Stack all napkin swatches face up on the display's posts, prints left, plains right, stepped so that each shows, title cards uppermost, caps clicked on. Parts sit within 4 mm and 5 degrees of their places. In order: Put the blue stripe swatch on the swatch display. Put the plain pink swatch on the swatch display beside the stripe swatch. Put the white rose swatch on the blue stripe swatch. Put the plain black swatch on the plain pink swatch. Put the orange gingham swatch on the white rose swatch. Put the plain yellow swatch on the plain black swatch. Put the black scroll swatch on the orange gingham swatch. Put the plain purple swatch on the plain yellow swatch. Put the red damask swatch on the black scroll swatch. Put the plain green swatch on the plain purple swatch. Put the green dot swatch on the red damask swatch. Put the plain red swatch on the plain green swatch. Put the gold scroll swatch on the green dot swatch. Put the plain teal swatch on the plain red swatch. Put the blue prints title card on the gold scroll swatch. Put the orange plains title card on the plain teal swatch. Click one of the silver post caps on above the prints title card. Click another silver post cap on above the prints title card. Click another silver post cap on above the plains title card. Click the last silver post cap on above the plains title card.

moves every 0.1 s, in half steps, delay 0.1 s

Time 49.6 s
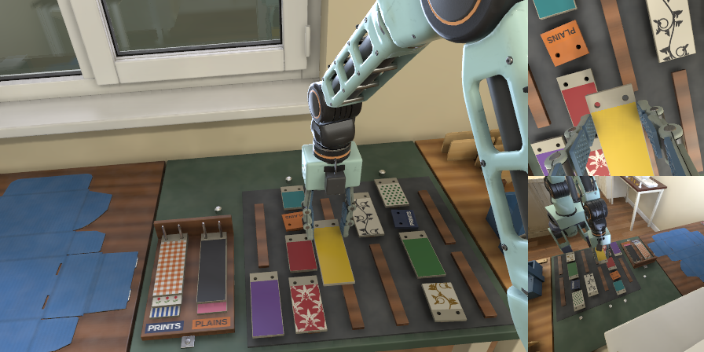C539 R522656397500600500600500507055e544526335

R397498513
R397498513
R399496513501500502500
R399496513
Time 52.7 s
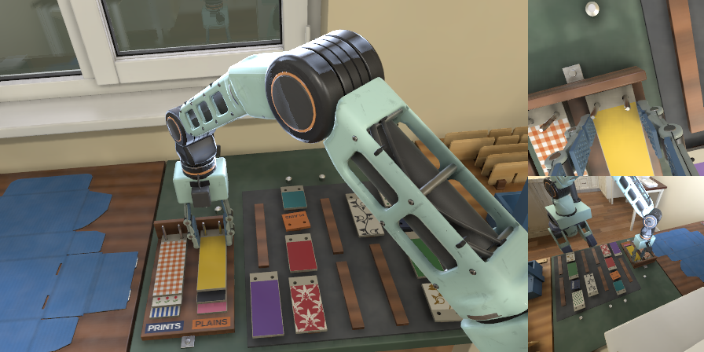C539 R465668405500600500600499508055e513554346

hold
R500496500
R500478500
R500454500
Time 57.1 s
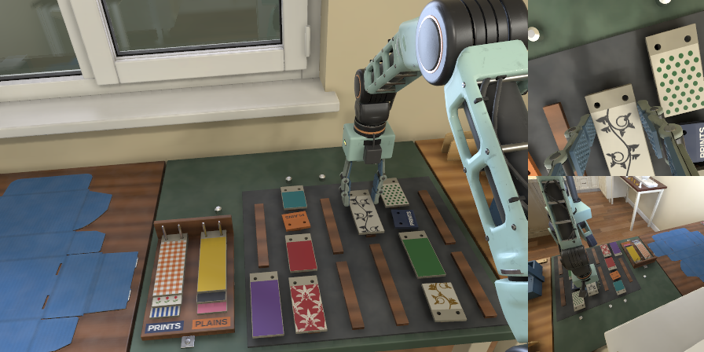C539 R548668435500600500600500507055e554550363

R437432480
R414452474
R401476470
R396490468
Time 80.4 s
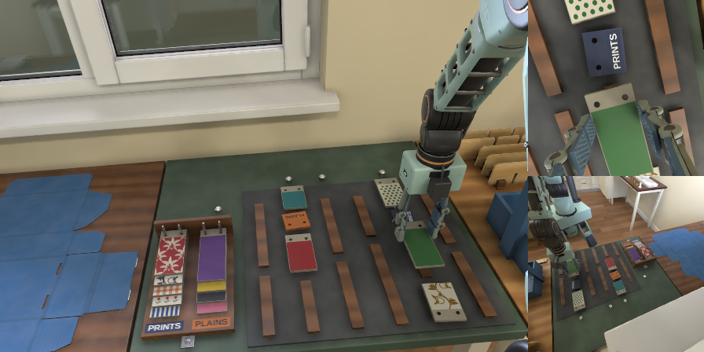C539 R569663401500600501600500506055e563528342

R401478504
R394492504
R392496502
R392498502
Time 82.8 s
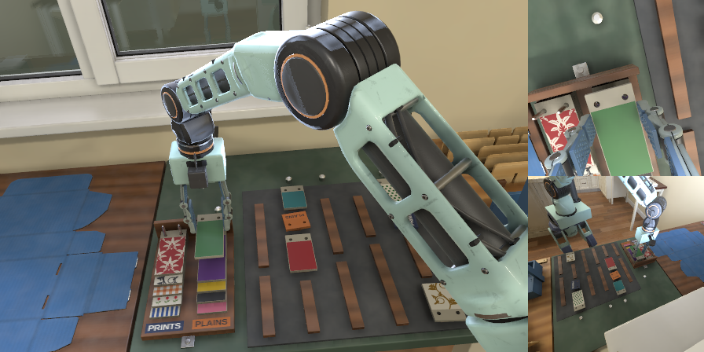C539 R465656405500600500600500507055e515548343

R499504498
R499506498
R502508499
R502510499
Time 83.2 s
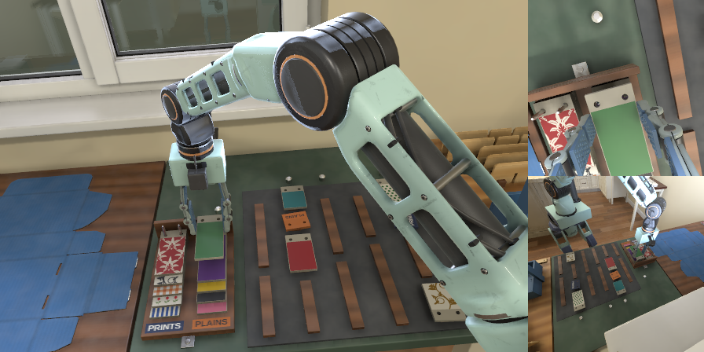C539 R465657405500600500600500507055e515549343

R500510500
hold
hold
hold
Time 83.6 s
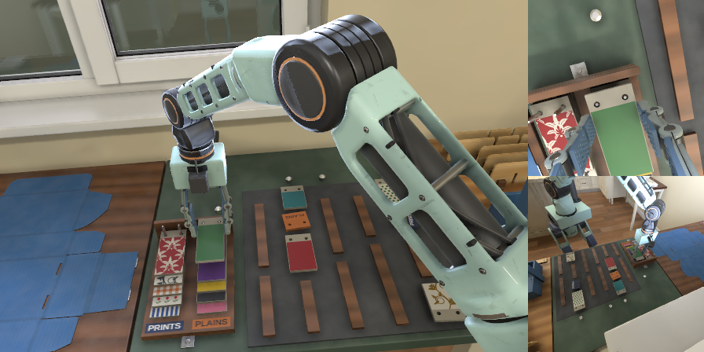C539 R465659405500600500600500507055e515549344

R500518500
R500536500
R500534500
R500518500500500500513
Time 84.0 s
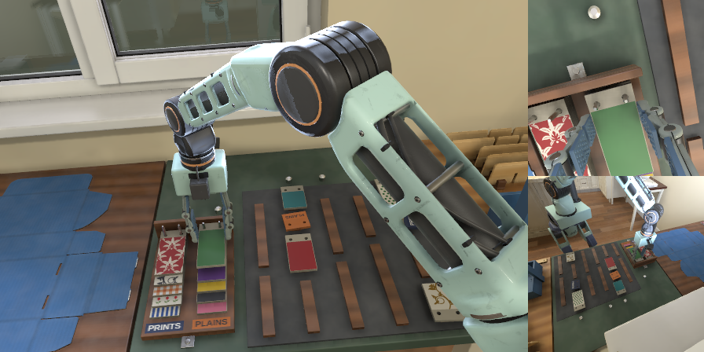C539 R465664405500600500600500507055e514551344

R500506500
hold
hold
R500496500
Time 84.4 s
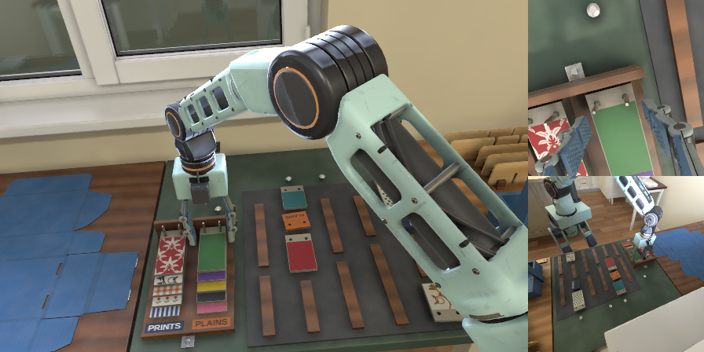C539 R465665405500600500600500507068e513552345

R500474500
R503446501
R509418503
R524408509
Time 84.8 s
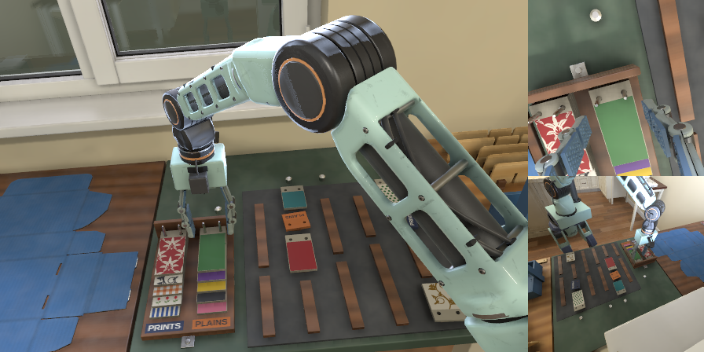C539 R465657405500600500600500507068e515549344

R553438521
R580478534
R597506541
R597516543
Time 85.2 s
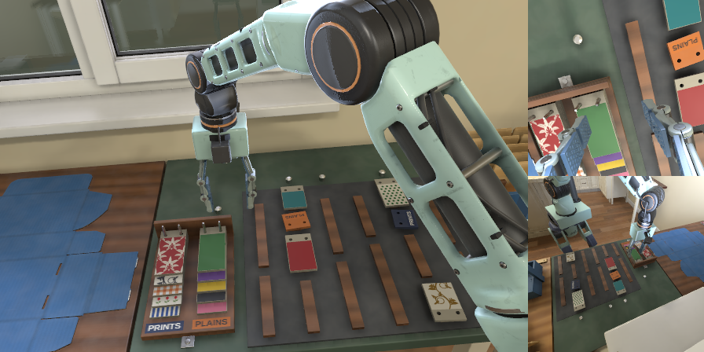C539 R479646410500600500600500507068e522542342

R599520542
R599522542
R599522541
R597520541
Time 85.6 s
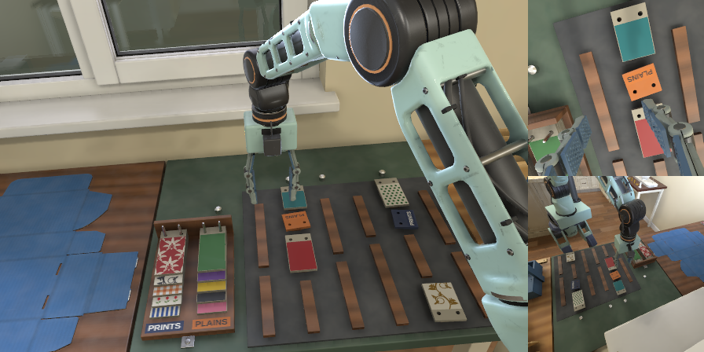C539 R501651420500600500600500507068e532540347

R599520541
R599520542
R599520542
R599520542502502499500
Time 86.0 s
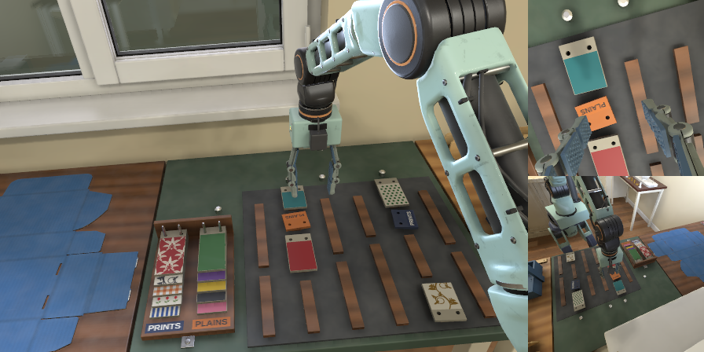C539 R523655429500600500600500508068e541542353

R599520542
R597520541
R599522542
R599522542
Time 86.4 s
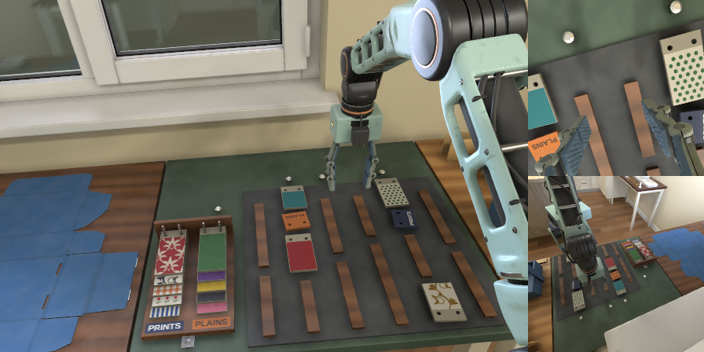C539 R544660438500600500600500507068e551547360

R597520541
R592522539
R570522530
R546522519
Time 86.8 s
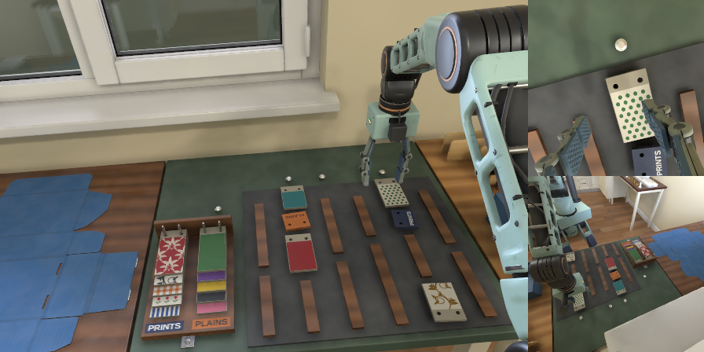C539 R565665446500600500600500507068e561555367

R519512509
R507504502
R500500500
hold
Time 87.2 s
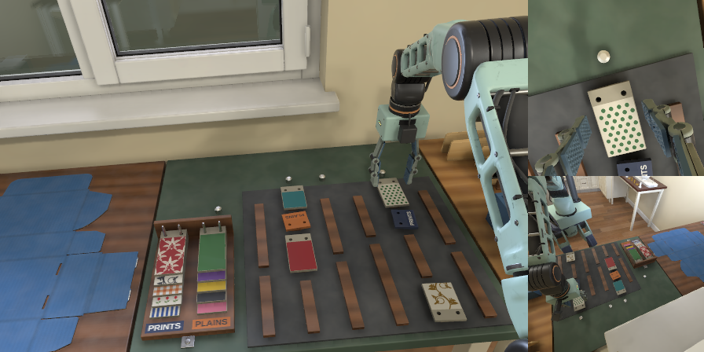C539 R569667448500600500600500507068e564559369

R498502501
R500516500
R500530500
R500526500
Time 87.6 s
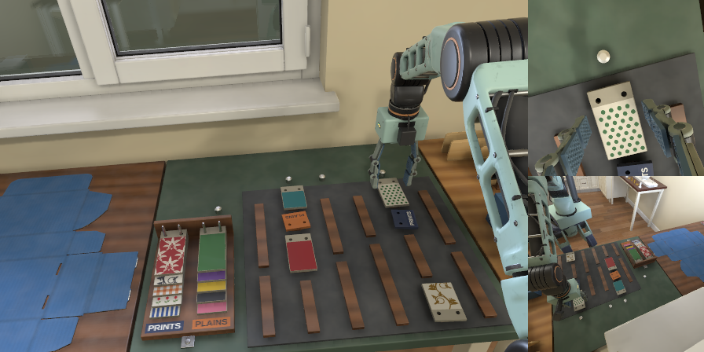C539 R569669448500600500600500507068e564559369

R500514500
hold
hold
R500500500500500500478
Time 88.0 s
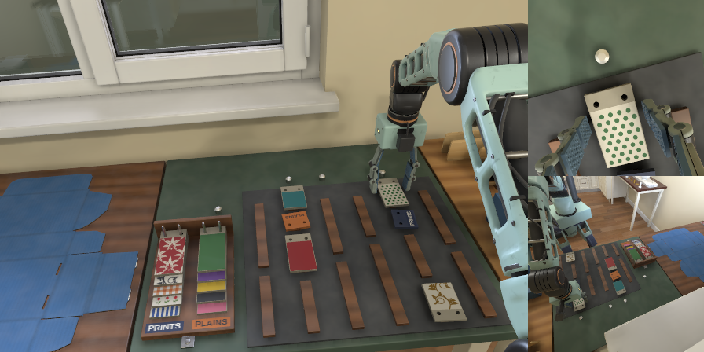C539 R569672448500600500600500507068e564561370

hold
hold
hold
hold
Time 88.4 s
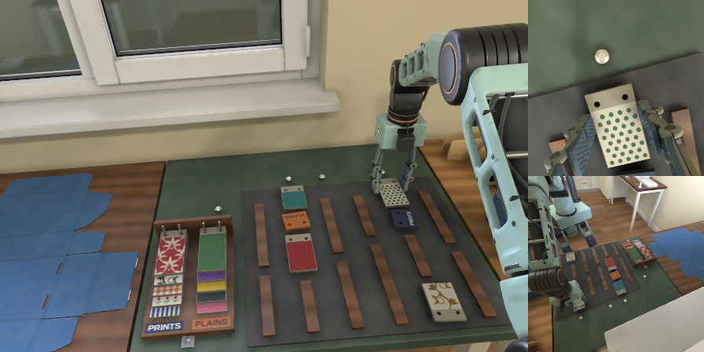C539 R569672448500600500600500507055e564561370

hold
R498494501
R493474498
R486450494
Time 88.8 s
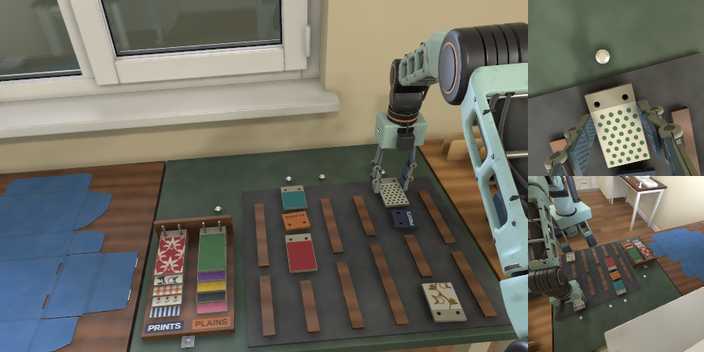C539 R569671448500600500600500507055e564561370

R462438485
R433440475
R411458469
R401478466
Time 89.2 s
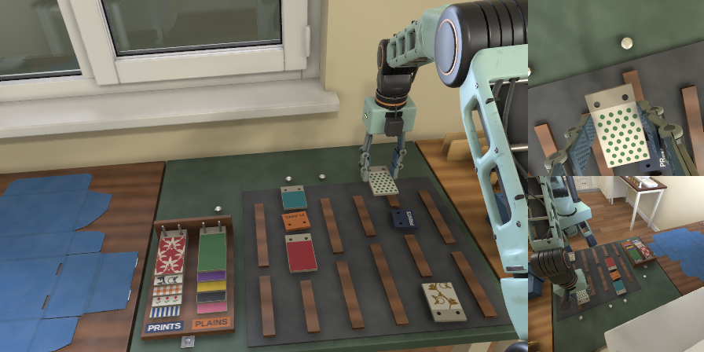C539 R558659444500600501600500507055e560552365

R398492463
R396496463
R396496463
R401496464498500501500
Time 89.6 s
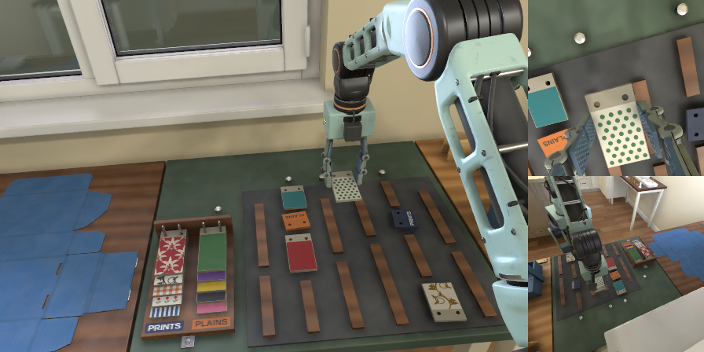C539 R535657436501600501600499507055e549546359

R401494464
R398494463
R396496463
R396496463
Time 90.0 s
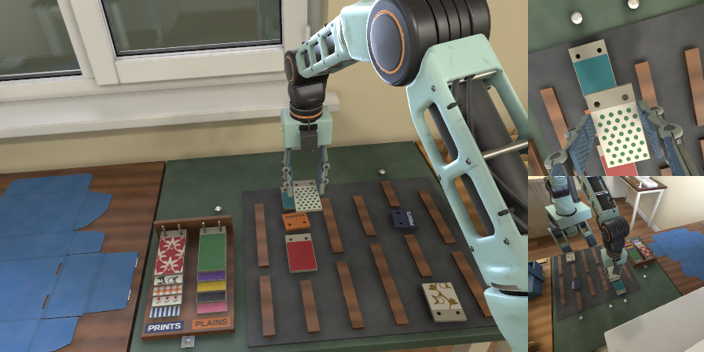C539 R513655428500600500600500507055e539545354

R401496464
R401496464
R396496463
R396494463
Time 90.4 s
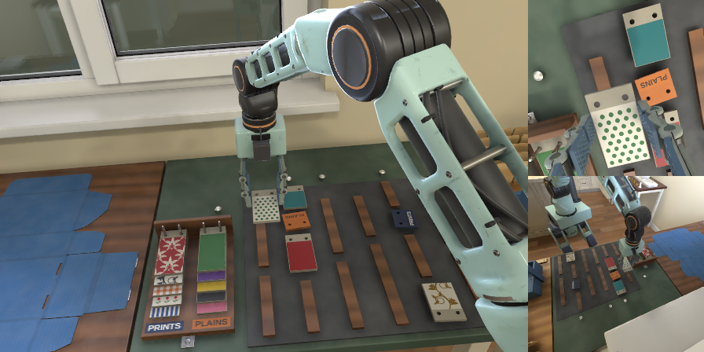C539 R491655420501600500600499507055e528546350

R401494464
R401496464501498502500
R398496463
R399496464
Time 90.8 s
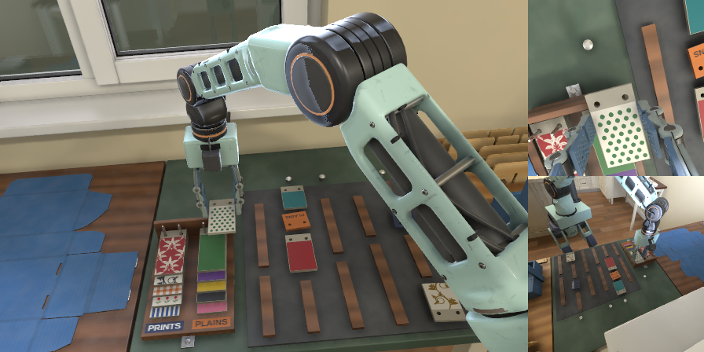C539 R468654412500600500600500507055e518550347

R401498466
R406504467
R432514475
R460522485
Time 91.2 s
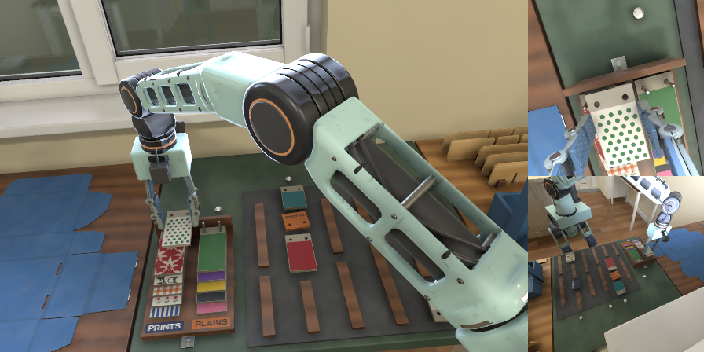C539 R447654405501600500600499508055e507559344

R482516495499500503500
hold
hold
hold
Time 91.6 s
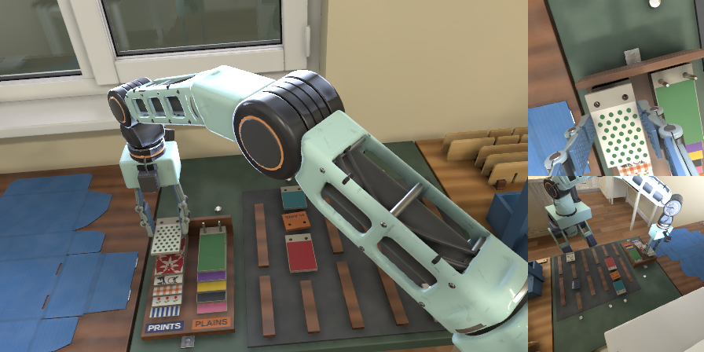C539 R443657404500600500600500508055e504563344

hold
R500502500
R501504497
R501508497
R500508500
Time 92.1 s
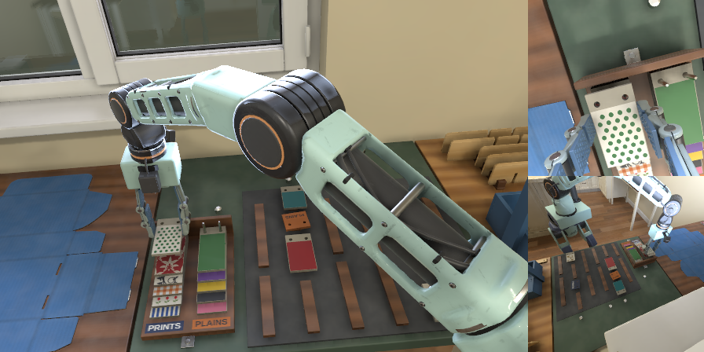C539 R444657403500600500600500508055e504563344

R500510500
hold
R500502500
hold
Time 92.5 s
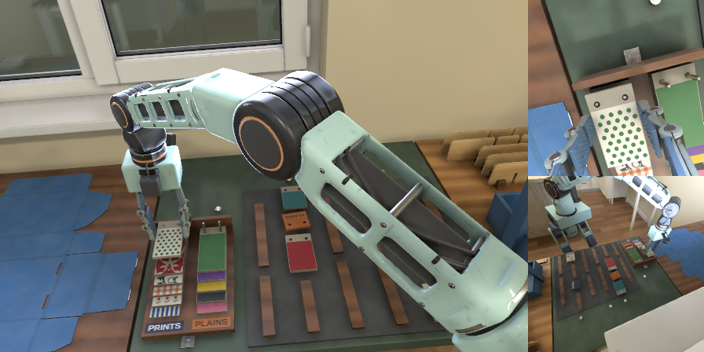C539 R443659403500600500600500508055e504563344

hold
R500516500
R500530500
R500528500
R500514500500500500513
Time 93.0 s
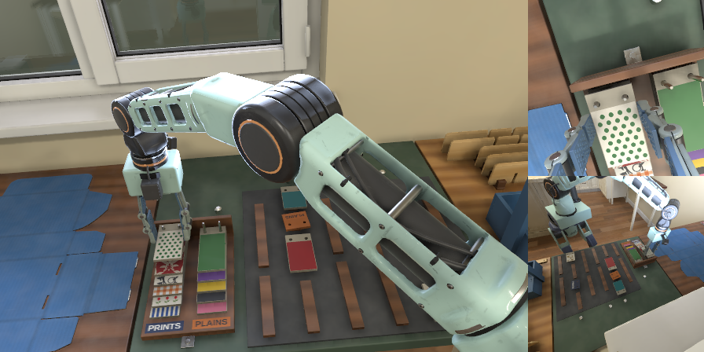C539 R444662403500600500600500508055e503565344

R500506500
hold
hold
R500496500
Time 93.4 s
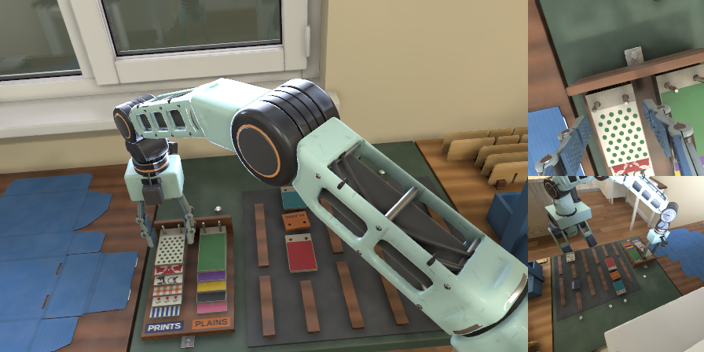C539 R443664403500600500600500508068e503566345

R500478500
R502454499
R508428500
R521418500
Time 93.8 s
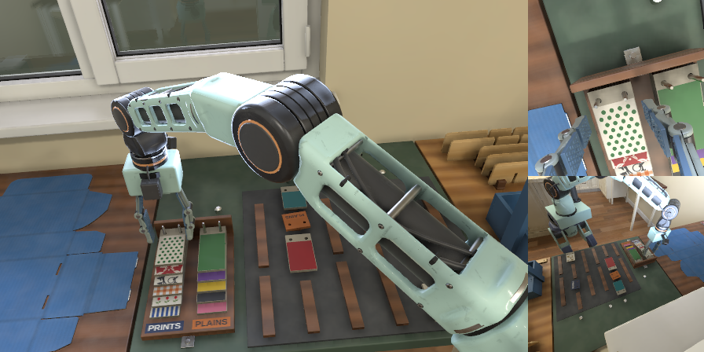C539 R444659403500600500600500508068e504564344

R551444501
R581486498
R594514498
R596524499
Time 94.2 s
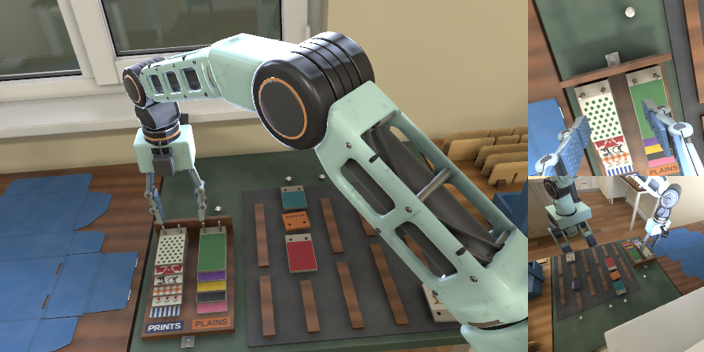C539 R454648403500600500600500507068e511551341

R594528500
R594530500
R594530500501502497500
R596530499
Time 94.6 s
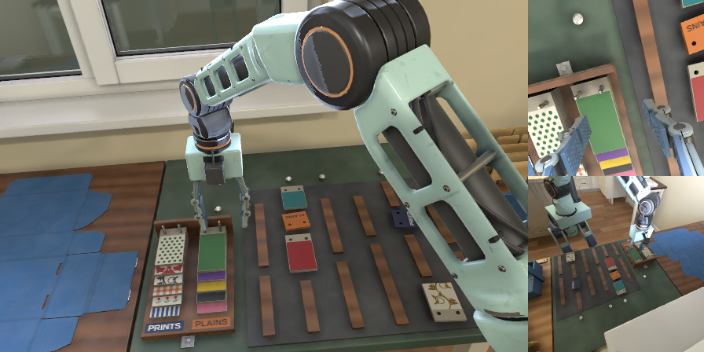C539 R475654403499600500600501507068e521541341

R596528499
R595528502
R590530501
R584530501
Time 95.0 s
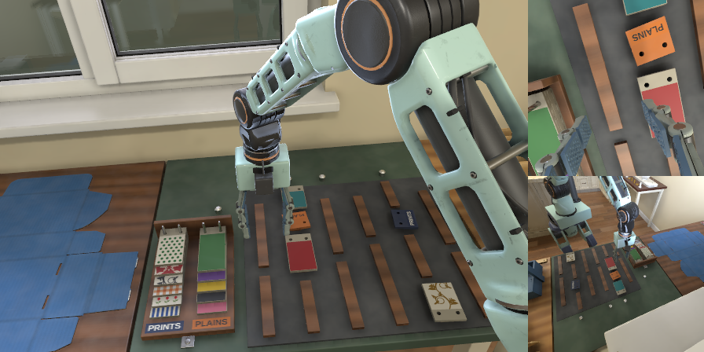C539 R497660403500600501600500506068e530536341

R563526499
R537522499
R516514499
hold
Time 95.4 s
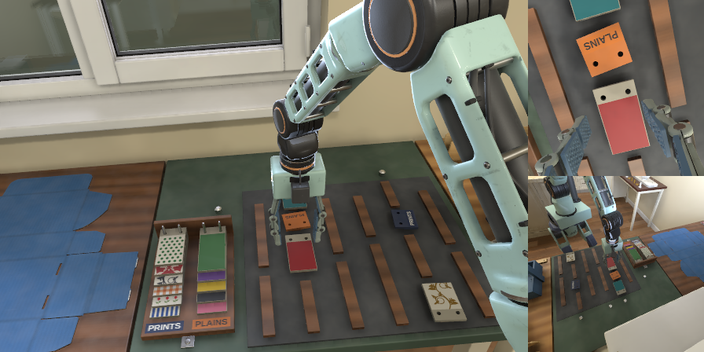C539 R511666403500600500600500507068e535535344

hold
hold
R500516500
R500530500
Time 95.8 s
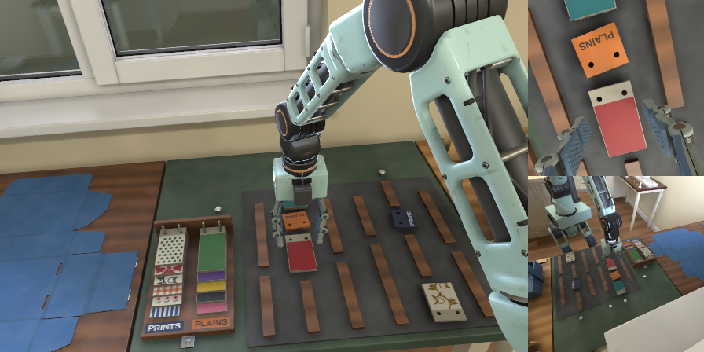C539 R511667403500600500600500506068e535536344

R500528500
R500514500
hold
hold
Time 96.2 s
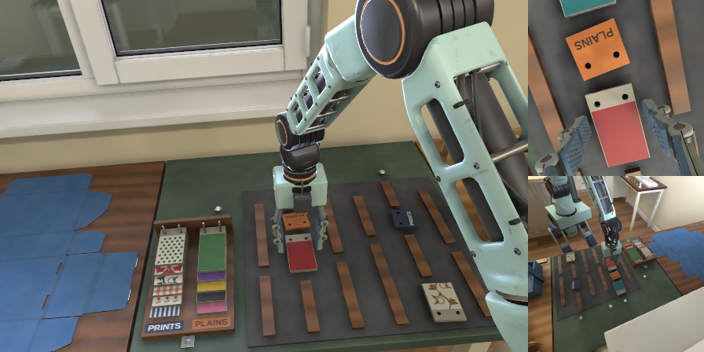C539 R511672403500600500600499506068e534538346

R500500500500500500478
hold
hold
hold
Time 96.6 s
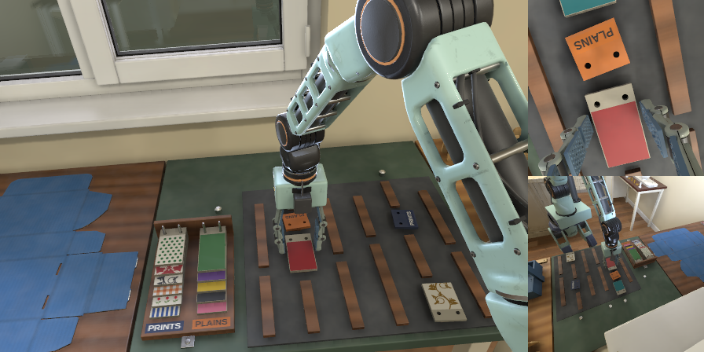C539 R511672403500600500600500506058e534538346

hold
hold
R500496500
R496476501
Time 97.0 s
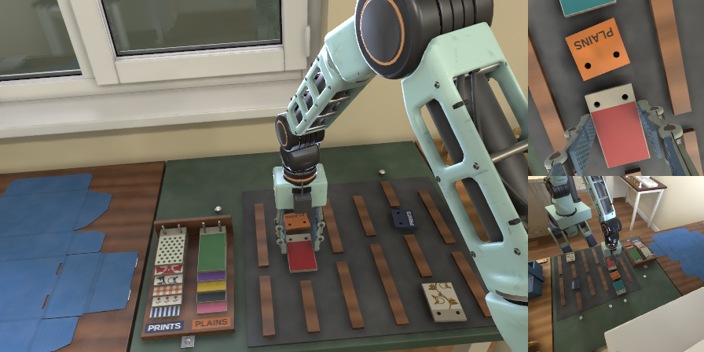C539 R511672403500600500600500506055e534538346

R490452501
R469432501
R442428501
R415444503
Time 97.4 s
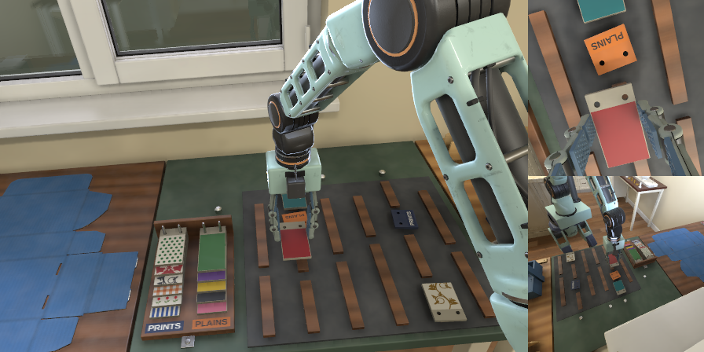C539 R506660403500600501600500506055e535534342

R401468504
R394486504
R392492504
R395496506501498502500
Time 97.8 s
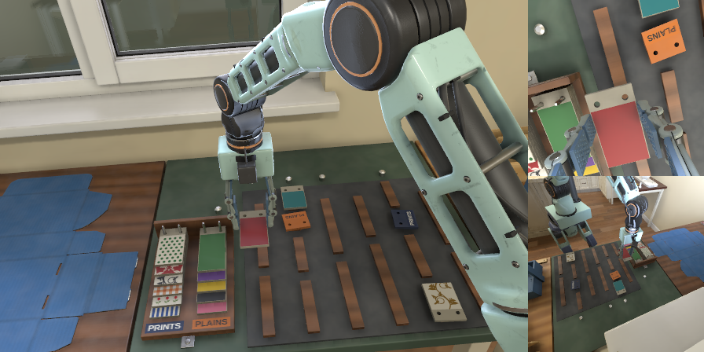C539 R484654404501600500600499506055e526537340

R405502504
R430512503
R456520501
R482514502
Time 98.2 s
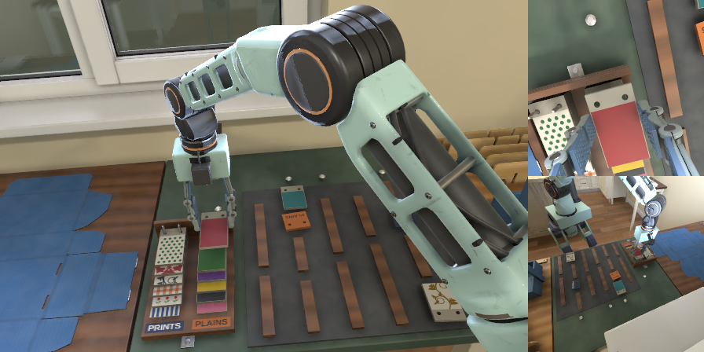C539 R466655405501600500600499507055e516547342

hold
hold
hold
hold
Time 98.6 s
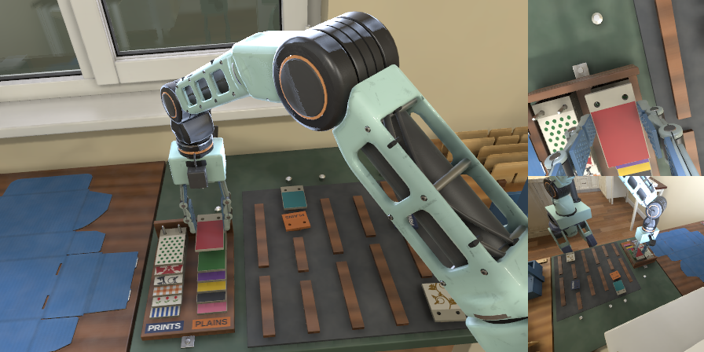C539 R465656405500600500600500507055e515548343

R499502498
R499504498
R502508499
R502510499
R500510500
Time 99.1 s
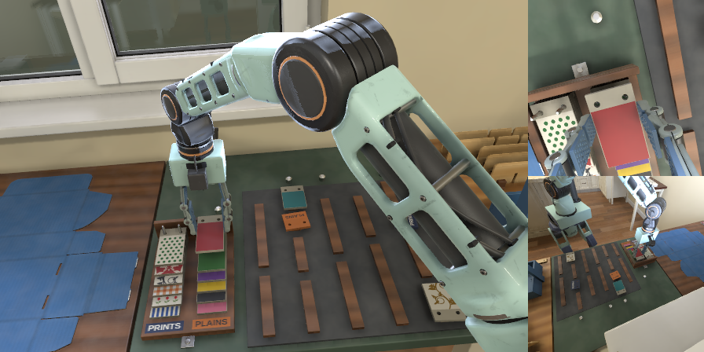C539 R465658405500600500600500507055e515549343

hold
R500502500
hold
hold
R500516500
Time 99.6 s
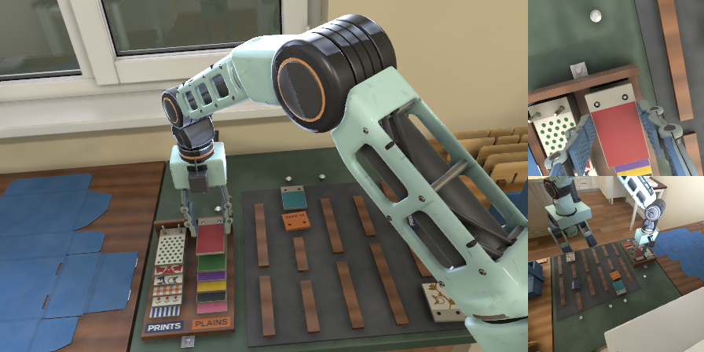C539 R465659405500600500600500507055e515549343

R500530500
R500528500
R500514500500500500513
hold
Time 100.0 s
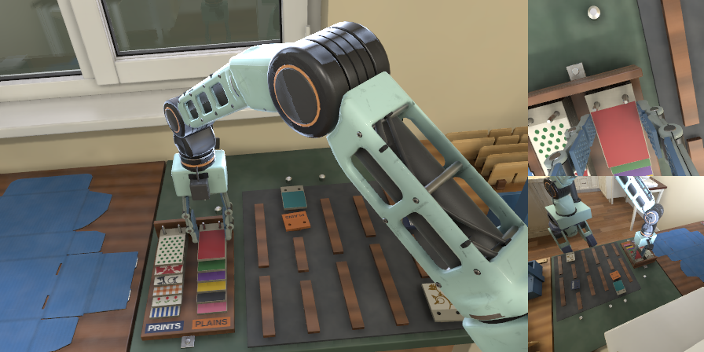C539 R465663405500600500600500507055e514551344

hold
R500500500
R500496500
R500474500
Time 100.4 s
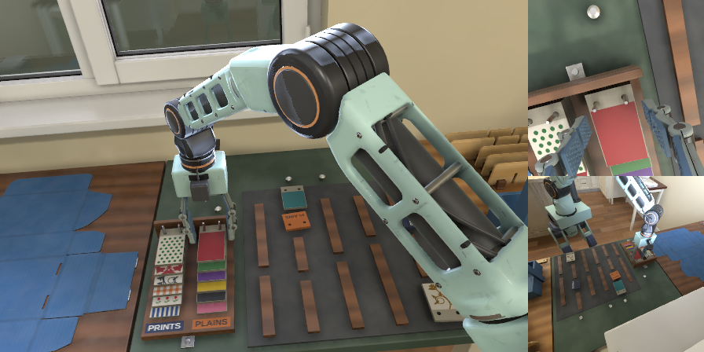C539 R465664405500600500600500507068e513552344

R500446500
R504418499500502500500
R513410496500510500500
R543440484498538501500
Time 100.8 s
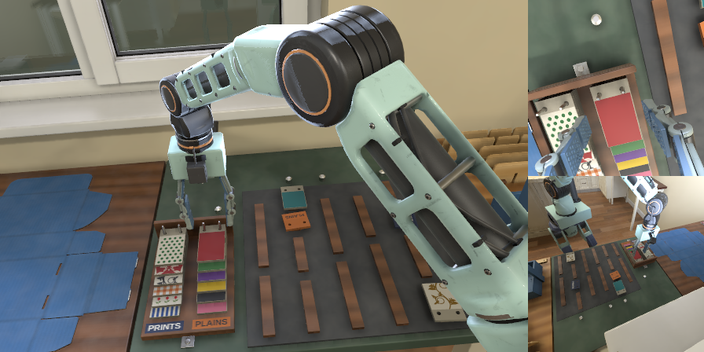C539 R466650405500600501600500506068e516547342

R577486472498564501500
R592514467499576498500
R596518464499580498500
R594518465497580499500
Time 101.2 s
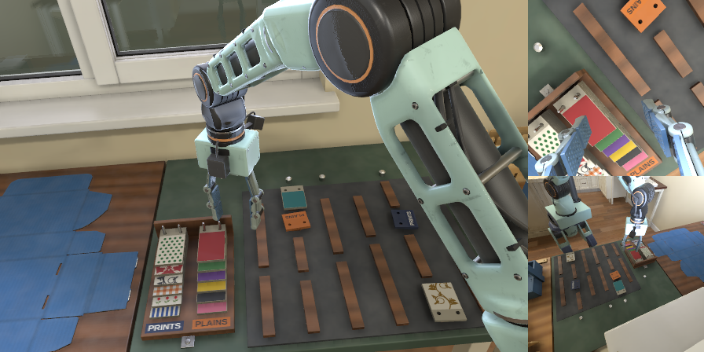C539 R482647398500600500591500458068e523535334

R596518466497580499500
R594518466499580498500
R594518466499580498500
R596518466497580499500
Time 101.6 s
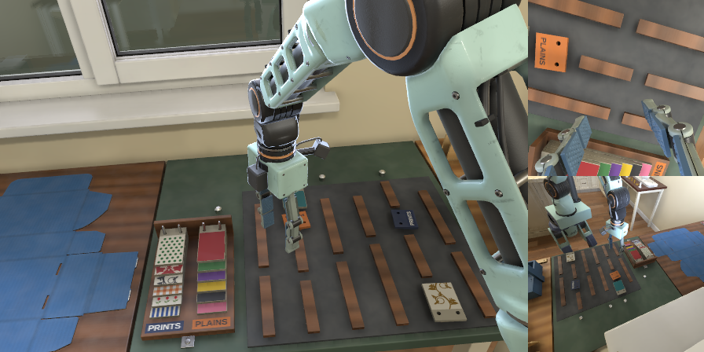C539 R503651391500600500549500413068e529527327

R597518468497578499500
R594518466499578498500
R594518466499580498500
R596518466499580498500
